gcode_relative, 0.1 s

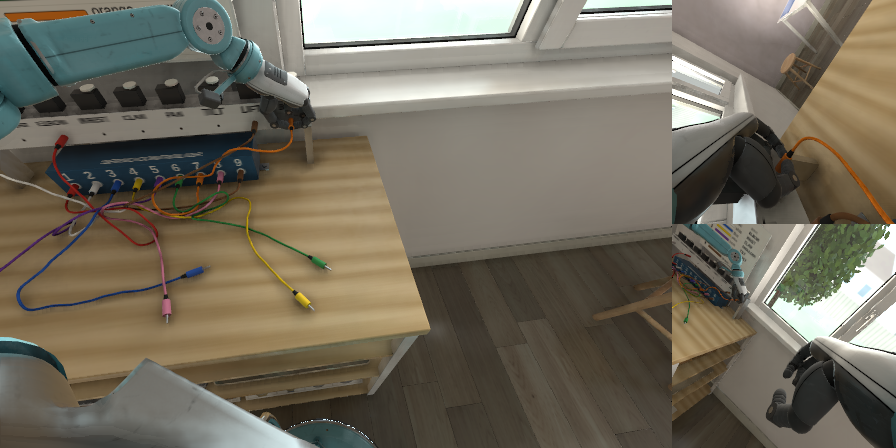R 432 -304 255, 16 23 -96, 76 59 27, 10, tips 17 29 106, 18 65 107, 6 44 74. L 618 303 109, 23 12 -97, -46 89 0, 0, tips 19 -36 106, 19 -56 108, 7 -45 63. Base. Camera 182 27 447, 56 23 -79, 38 -92 0

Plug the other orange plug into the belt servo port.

T1 G91 G1 X0.0 Y0.0 Z0.0 A0.0 B0.0 C0.0 S10.8
T2 G91 G1 X-1.1 Y-1.6 Z-0.5
T2 M100 (thumb) -0.1 5.6 2.5
T2 M100 (index) -1.1 -6.5 3.6
